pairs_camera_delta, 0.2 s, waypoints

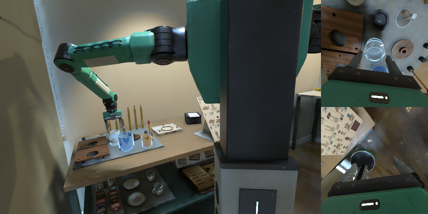R 688 -273 924, 7 97 22, 98 -4 -17, 110. L -298 146 1079, 8 97 21, 93 -15 34, 72. Base. Camera 461, -7 -97 -22

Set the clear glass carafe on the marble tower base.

R: position x=+0 y=+0 z=+0 rotation rx=+0.1 ry=+0.0 rz=+0.0 | L: position x=+0 y=+8 z=+1 rotation rx=+0.1 ry=+0.0 rz=+0.0
